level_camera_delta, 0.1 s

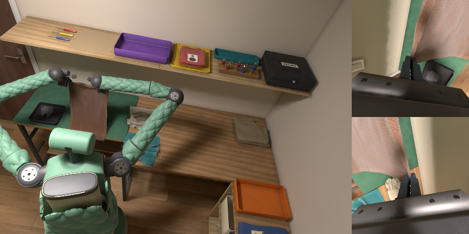R -343 1157 1289, 7 77 63, 8 -63 77, 4. L -606 1156 1316, 7 77 63, -8 63 -77, 4. Base. Camera 1547, 11 73 68, 99 -15 0

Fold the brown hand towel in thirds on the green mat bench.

R502513523497500501497 L502513522497500500498 B500500500
